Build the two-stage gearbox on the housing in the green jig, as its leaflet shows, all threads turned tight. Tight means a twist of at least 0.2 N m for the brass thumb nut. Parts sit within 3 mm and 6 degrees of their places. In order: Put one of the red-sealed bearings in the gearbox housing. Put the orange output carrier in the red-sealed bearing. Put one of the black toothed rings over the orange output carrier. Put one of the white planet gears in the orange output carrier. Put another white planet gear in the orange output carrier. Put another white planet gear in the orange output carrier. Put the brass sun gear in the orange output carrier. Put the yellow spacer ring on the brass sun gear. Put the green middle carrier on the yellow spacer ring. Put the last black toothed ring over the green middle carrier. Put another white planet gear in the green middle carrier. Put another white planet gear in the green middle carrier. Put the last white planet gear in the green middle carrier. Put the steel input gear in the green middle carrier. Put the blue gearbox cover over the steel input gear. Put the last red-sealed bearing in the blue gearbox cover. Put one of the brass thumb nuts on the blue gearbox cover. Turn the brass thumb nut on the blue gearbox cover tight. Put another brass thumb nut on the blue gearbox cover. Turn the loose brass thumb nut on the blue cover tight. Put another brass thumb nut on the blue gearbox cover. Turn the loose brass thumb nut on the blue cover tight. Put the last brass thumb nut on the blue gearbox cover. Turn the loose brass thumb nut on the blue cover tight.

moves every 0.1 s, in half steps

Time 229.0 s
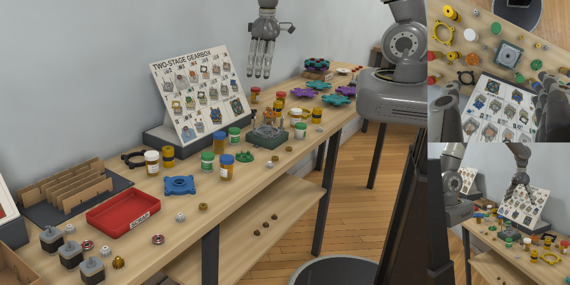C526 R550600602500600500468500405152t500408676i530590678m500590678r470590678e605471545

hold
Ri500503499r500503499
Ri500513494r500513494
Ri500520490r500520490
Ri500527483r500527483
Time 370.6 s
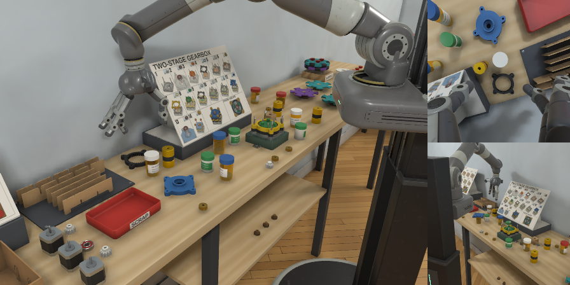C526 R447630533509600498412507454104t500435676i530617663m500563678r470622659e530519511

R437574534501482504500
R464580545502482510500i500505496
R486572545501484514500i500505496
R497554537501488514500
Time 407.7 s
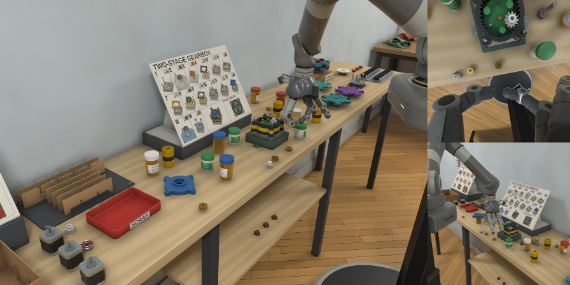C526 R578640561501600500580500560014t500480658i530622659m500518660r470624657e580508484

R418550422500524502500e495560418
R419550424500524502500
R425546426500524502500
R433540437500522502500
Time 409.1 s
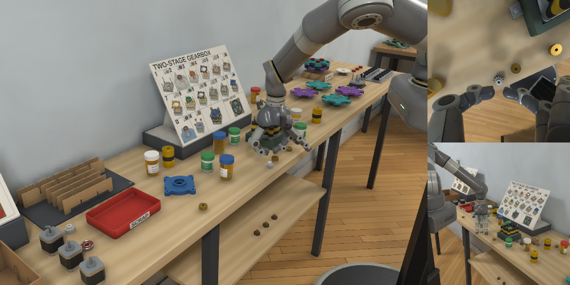C526 R552656535500600500594500535014t500480658i530622659m500518660r470624657e580527461

R502514502
R502526502
R500532502
R500530500
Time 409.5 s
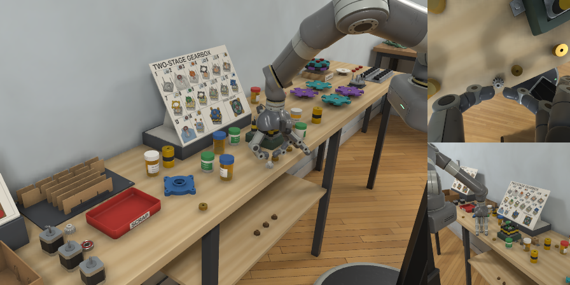C526 R553660535500600500594500535014t500480658i530622659m500518660r470624657e579531462

R502524500
R500516502
R500508500
hold
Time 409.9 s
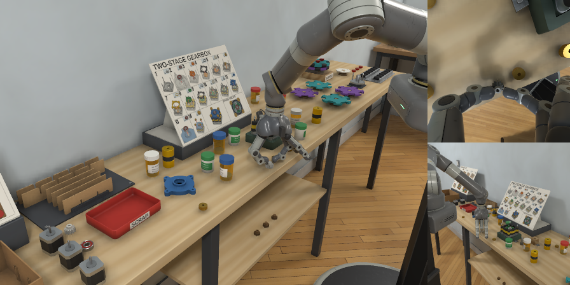C526 R553665536500600500594500535014t500480658i530622659m500518660r470624657e577533462

hold
hold
hold
Rt500505500i500503497m500495500
hold
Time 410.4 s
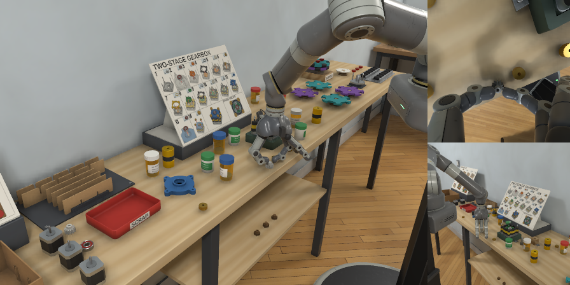C526 R553665535500600500594500535010t500482658i530622659m500515660r470624657e577533462

Rt500505500m500495500
Rt500504500i500503497m500495500
Rt500500499m500498499
Rt500501498i500501499m500495497r500496503
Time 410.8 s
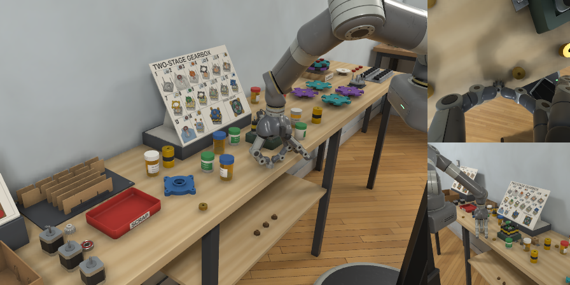C526 R553664535500600500594500535006t500484659i530621660m500513661r470624657e578533462

Rt500502497i500496503m500494496r500493506
Ri500493506m500495497r500492506
R500498500t500504498i500492506m500494497r500492506
R500494500i500495504r500492506
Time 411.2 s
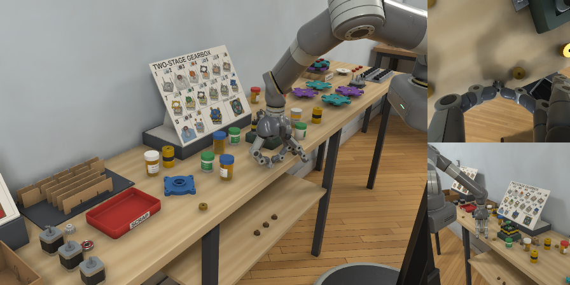C526 R553664535500600500594500535006t500483658i530612667m500513660r470615665e578533462

R500490500i500496503r500492505
R500488500i500497502r500492505e503498495
Rr500492505
R500496502r500492505
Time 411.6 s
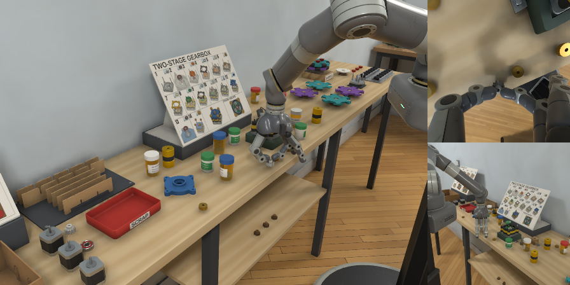C526 R553662535500600500594500535006t500483658i530608670m500513660r470605671e578533461

Ri500499501r500492505
Ri500498501r500493504
R500500500i500499501
R500488500
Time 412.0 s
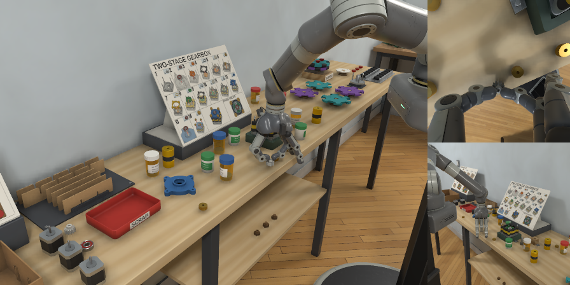C526 R553662535500600500594500535006t500483658i530604673m500513660r470597676e578532462

R500466500
R500442502
R501424504
R500416512
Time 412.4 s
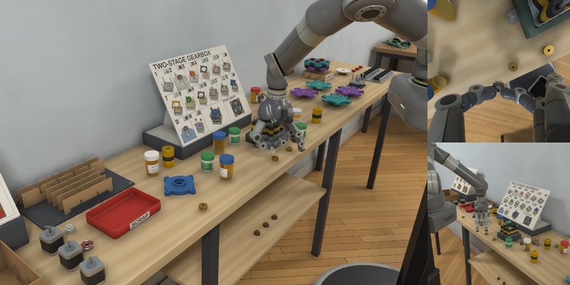C526 R553648536500600500594500535006t500484658i530606672m500513660r470597676e582523461

R503414526
R504424546498500500500
R505440568498498500500e492468546
R505460584
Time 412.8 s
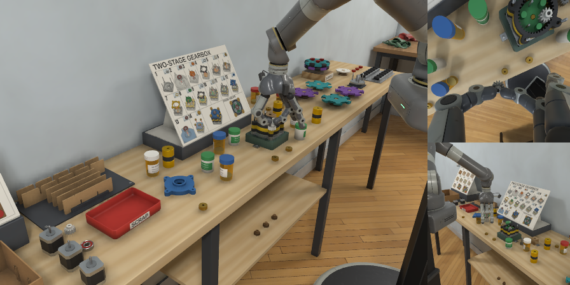C526 R554633548499600500593501536005t500484658i530606672m500513660r470597676e584513467

R507478592500496500500
R505492595500496502500
R508498596500496502500
R507504592
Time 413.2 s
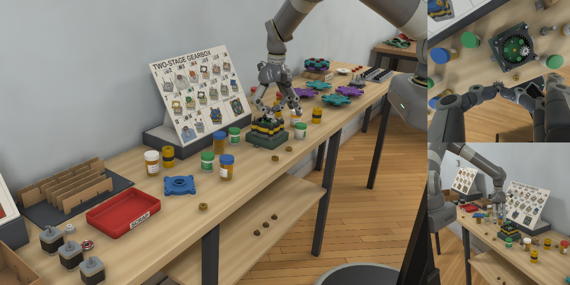C526 R555631569498600499592502538005t500484658i530606672m500513660r470597676e578512485

R505510584500498502500
R504516564
R504522542500498502500
R502520522
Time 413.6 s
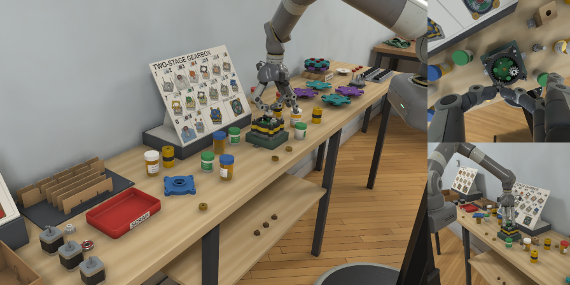C526 R556635581498600498592503540005t500484658i530606672m500513660r470597676e573515498

hold
hold
hold
hold
hold
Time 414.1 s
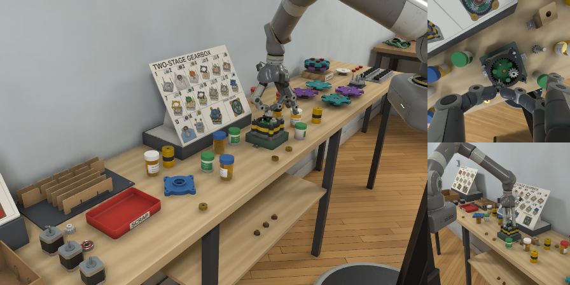C526 R556636582497600499592503540005t500484658i530606672m500513660r470597676e573515499

hold
hold
R500506500500510500500
R500514500500520500500
R500520502500524500500e487528494
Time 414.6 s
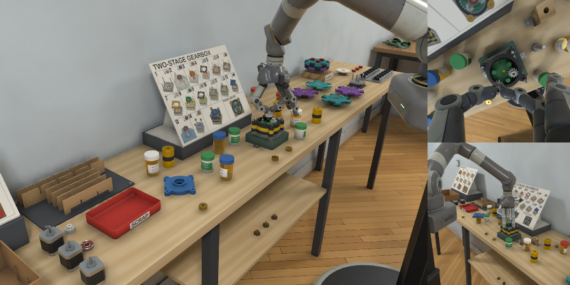C526 R556637582497600499594503533005t500484658i530606672m500513660r470597676e572517499

R502520502500524500500e489526494
R502522500500516500500e491522498
R500520498498506500500e492518501
R500512500500502500500e495512505
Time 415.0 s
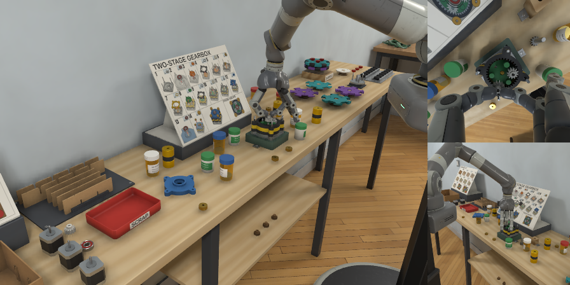C526 R556642582497600499598503521005t500484658i530606672m500513660r470597676e570523498

hold
hold
hold
hold
hold
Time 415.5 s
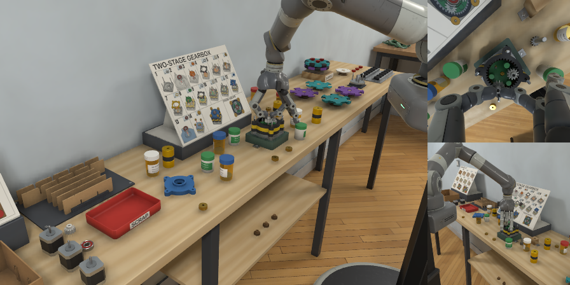C526 R556642582497600499598503521005t500484658i530606672m500513660r470597676e569523498

hold
R500504498
R500510498500502500500
hold
hold
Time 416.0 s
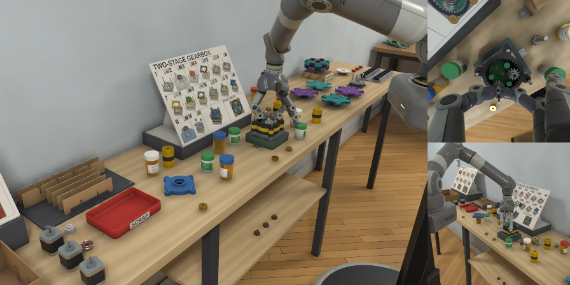C526 R556644582497600499598503520005t500484658i530606672m500513660r470597676e569524498

hold
hold
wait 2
R500504500
R500508500
